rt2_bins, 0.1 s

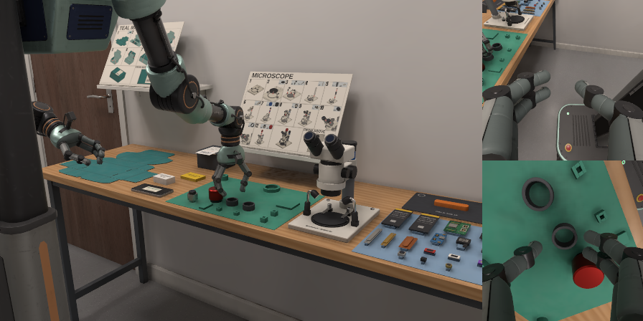R 532 -174 53, 0 0 -100, -80 61 0, 50, tips 0 -34 146, 12 34 147, -12 33 147. L 219 93 205, 0 -88 -47, -100 0 0, 30, tips 0 24 145, 12 -23 146, -12 -23 146. Base. Camera -647 -880 532, 84 48 -27, 49 -87 -3

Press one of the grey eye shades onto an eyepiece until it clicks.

0 128 128 128 128 128 128 153 128 128 128 128 128 128 128 128 128 128 128 128 128 128 128 194 128 128 128 128 128 128 128 128 128 128 128 128
